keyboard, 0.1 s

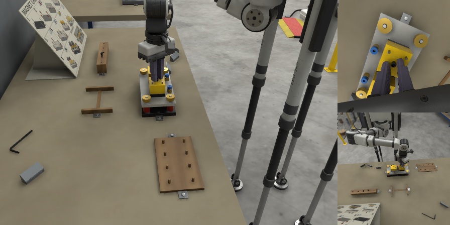R -29 497 895, 0 100 0, -75 0 -67, 14. Base. Camera 608, 1 58 81, 100 -2 0

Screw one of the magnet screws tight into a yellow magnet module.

> q12
